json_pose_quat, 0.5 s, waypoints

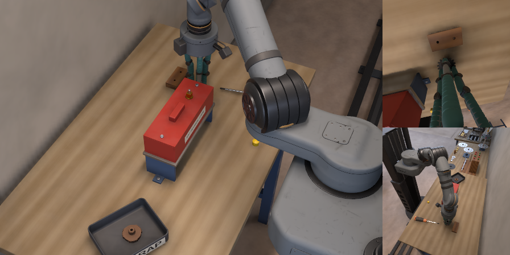R 514 -316 31, 1 -1 -100, 49 -87 1, 26. Base. Camera 70 694 1059, 28 -61 -74, -91 -42 0
{"arm": {"position": [0.514, -0.316, 0.031], "rotation": [0.004, 0.967, 0.254, 0.002], "gripper": 0.026}, "base": [0.000, 0.000, 0.000]}

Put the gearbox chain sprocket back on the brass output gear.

{"arm": {"position": [0.486, -0.214, 0.181], "rotation": [0.002, 0.970, 0.244, 0.000], "gripper": 0.016}}
